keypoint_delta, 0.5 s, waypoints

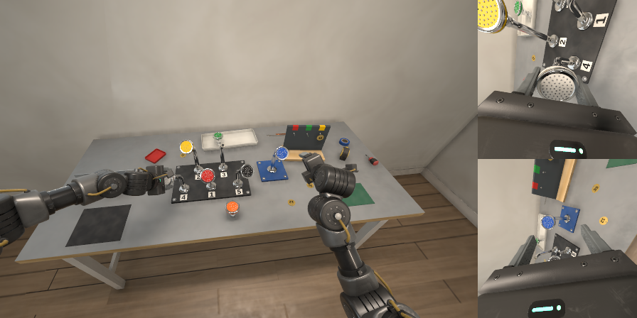R 249 512 479, 4 60 80, 47 70 -54, 87. L -302 651 543, 18 71 68, 8 68 -73, 64. Base. Head 3 45. Camera 837, 0 70 71, 100 0 0

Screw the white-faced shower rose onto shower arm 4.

R499500500 L499499501423476546580526452 B500500500
